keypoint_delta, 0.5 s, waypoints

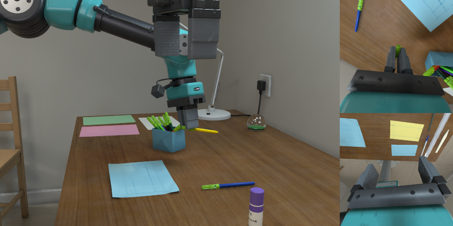R 19 11 493, 0 100 0, 43 0 -90, 94. L 50 213 871, 14 97 -18, -60 23 77, 9. Camera 327, 0 21 98, 100 0 0

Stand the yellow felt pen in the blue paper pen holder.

R500500500 L467450582503477418504477450
